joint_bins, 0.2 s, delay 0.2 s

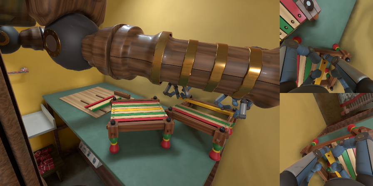R joints 85 85 -89 97 80 -83 -86, 620 -658 190, 16 -5 -99, -14 99 -7, 15, tips 0 0 179, 34 0 132, 0 34 132, -34 0 132. L joints -19 91 -98 60 81 -78 -50, 685 -357 188, 25 -5 -97, 64 75 13, 14, tips 0 -1 178, 34 0 132, 0 -34 132, -34 0 132. Torso joints 308. Base. Camera -127 -552 517, 80 47 -37, 52 -85 3

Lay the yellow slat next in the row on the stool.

128 128 128 128 128 128 128 1 128 128 128 128 128 128 128 128 128 128 128 128 128 128 128 127 128 128 128 0 128 128 128 128 128 128 128 128 128 128 128 128 128 128 128 128
